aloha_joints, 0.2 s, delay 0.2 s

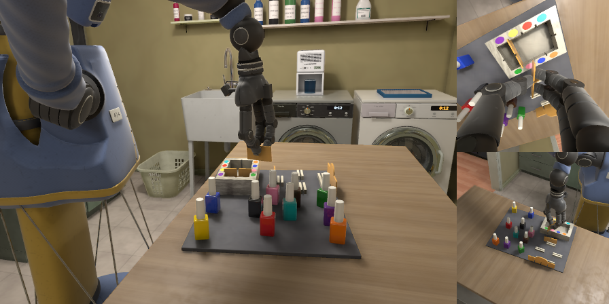R joints -25 127 39 128 -69 26 102, 593 -362 115, 9 4 -99, 61 79 9, 0, tips 0 -9 176, 15 10 177, -15 10 177. Torso joints 487. Base. Camera 506 -1176 348, 1 96 -29, 100 -2 -3
[-0.438, 2.209, 0.677, 2.226, -1.212, 0.460, 1.775, 0.00, 0.000, -0.009, 0.176, 0.015, 0.010, 0.177, -0.015, 0.010, 0.177, 0.487, 0.000, 0.000, 0.000]

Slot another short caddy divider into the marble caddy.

[-0.399, 2.184, 0.684, 2.328, -1.183, 0.472, 1.451, 0.00, 0.000, 0.010, 0.166, 0.015, -0.005, 0.170, -0.015, -0.005, 0.170, 0.487, 0.000, 0.000, 0.000]
